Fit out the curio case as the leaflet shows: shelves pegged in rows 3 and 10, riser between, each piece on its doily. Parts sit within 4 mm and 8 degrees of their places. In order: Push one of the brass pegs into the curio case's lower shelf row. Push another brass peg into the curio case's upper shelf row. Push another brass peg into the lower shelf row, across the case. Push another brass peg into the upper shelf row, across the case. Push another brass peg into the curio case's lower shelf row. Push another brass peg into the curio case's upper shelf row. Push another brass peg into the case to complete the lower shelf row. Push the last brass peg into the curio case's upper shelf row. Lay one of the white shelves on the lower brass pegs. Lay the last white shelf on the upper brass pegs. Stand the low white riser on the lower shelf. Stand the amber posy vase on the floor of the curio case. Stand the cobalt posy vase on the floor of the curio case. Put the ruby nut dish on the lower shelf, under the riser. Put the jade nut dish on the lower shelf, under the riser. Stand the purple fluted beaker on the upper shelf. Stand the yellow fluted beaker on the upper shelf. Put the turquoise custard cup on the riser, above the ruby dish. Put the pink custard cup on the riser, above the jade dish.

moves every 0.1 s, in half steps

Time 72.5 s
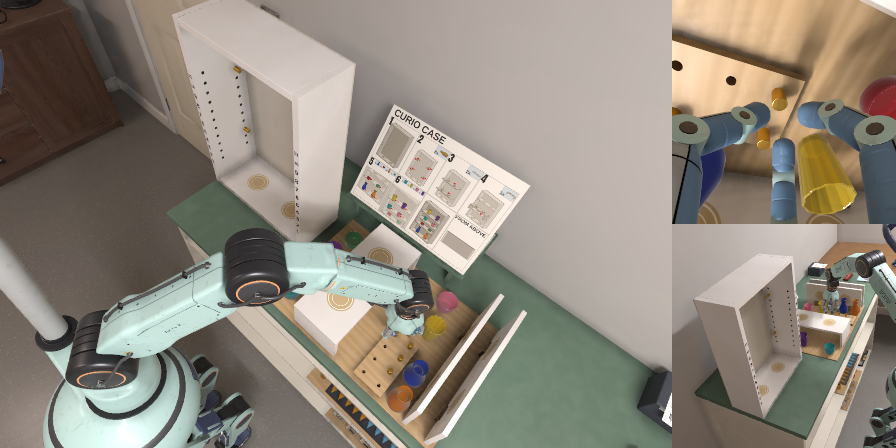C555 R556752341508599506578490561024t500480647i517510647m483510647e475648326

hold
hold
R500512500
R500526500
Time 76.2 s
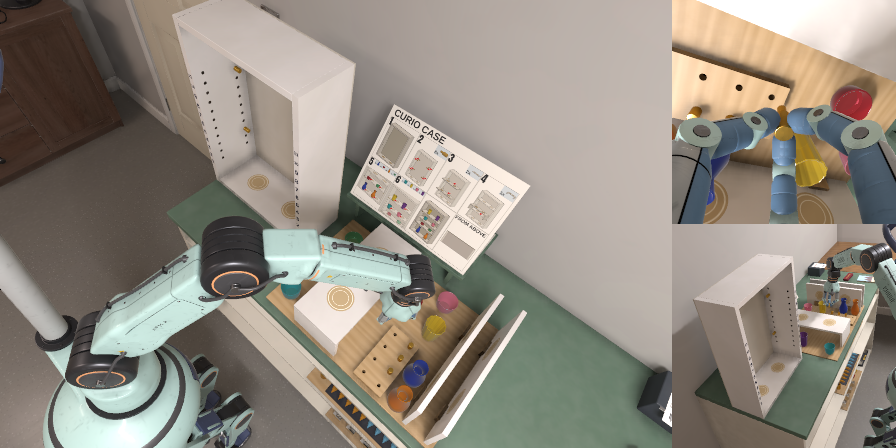C555 R546733345501599514577491564007t500488646i510506646m490506646e467639325

R406454541521488523500
R398462547524488526500
R395466554525488528500
R394468556523488528500
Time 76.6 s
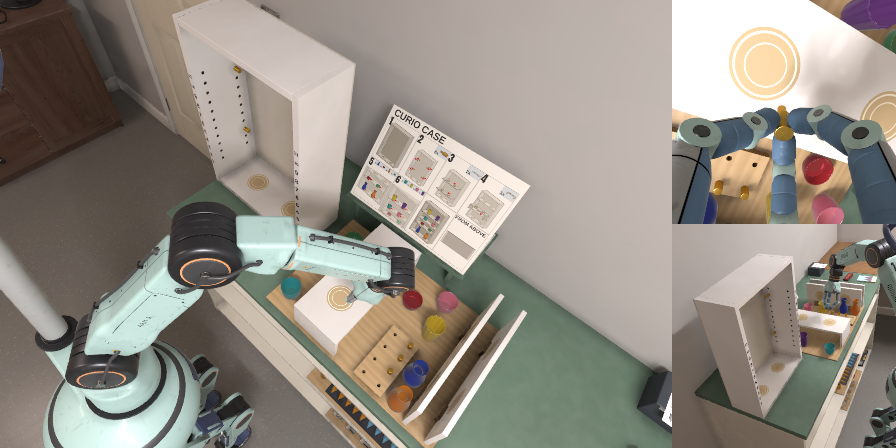C555 R524725356481594529572493569007t500488646i510506646m490506646e458630325

R395472558524488530500
R395476562526488529500
R398480565525490528500
R398484568524490530500
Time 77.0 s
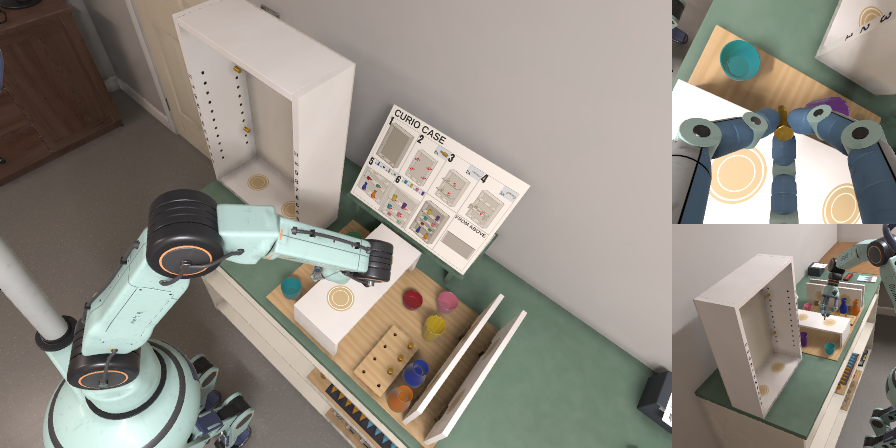C555 R500719370461581543568495573007t500488646i510506646m490506646e451626327

R398488572524490530500i471482475
R400492573525492528500
R402494577525494528500
R405498578523496528500
